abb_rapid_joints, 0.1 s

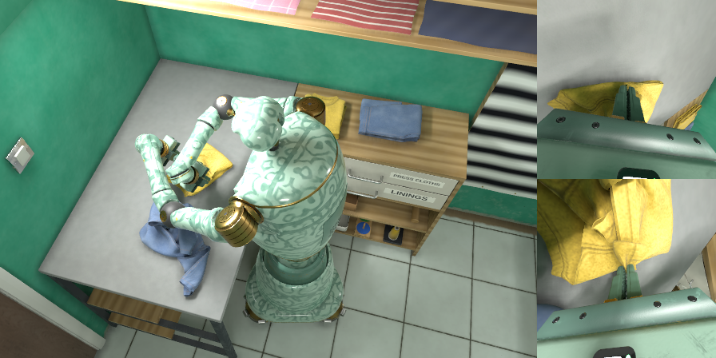R joints 96 -10 -105 80 -137 132 55, 398 18 45, -6 -49 -87, -20 -85 50, 4. L joints 65 5 -45 68 102 -111 -113, 558 -25 48, -12 -50 -86, -20 -84 51, 2. Torso joints 259. Base. Camera -306 687 1501, 28 -46 -84, -87 -50 -2
T_ROB_R: MoveAbsJ [95.6,-10.4,-105.1,80.2,-137.3,132.5,55.3], vmax, fine, tool0;
T_ROB_R: g_MoveTo 4.2;
T_ROB_L: MoveAbsJ [65.1,4.8,-45.2,67.7,102.0,-110.5,-113.1], vmax, fine, tool0;
T_ROB_L: g_MoveTo 2.5;
Set_torso [259.2];
Set_base [0.0,0.0,0.0];

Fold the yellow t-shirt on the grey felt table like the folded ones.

T_ROB_R: MoveAbsJ [95.3,-12.8,-105.9,76.4,-136.9,132.5,53.8], vmax, fine, tool0;
T_ROB_R: g_MoveTo 5.5;
T_ROB_L: MoveAbsJ [64.6,6.4,-44.5,67.7,103.0,-110.5,-114.6], vmax, fine, tool0;
T_ROB_L: g_MoveTo 1.6;
